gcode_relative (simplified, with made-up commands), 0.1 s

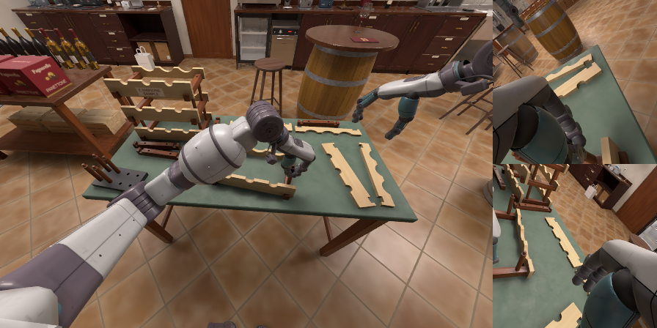R 672 -357 272, 1 0 -100, 78 63 1, 84, tips 21 6 153, 30 110 155, 6 110 154. L 584 -132 116, 4 -2 -100, -21 98 -3, 0, tips 22 -44 153, 30 -60 153, 6 -71 155. Base. Head 5 50. Camera 209 7 593, 64 5 -77, 8 -100 0

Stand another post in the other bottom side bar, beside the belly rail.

T1 G91 G1 X13.7 Y-1.6 Z-9.7 A-0.1 B0.4 C-1.3 S68.6
T1 M100 (thumb) 0.0 3.5 0.0
T1 M100 (index) 0.0 -4.1 0.0
T1 M100 (middle) 0.0 -3.3 0.0
T2 G91 G1 X0.3 Y0.2 Z0.2 A0.0 B0.0 C0.0 S0.0
T2 M100 (thumb) 0.9 3.3 0.1
T2 M100 (index) -0.2 -2.0 0.0
T2 M100 (middle) -0.1 -3.0 1.0
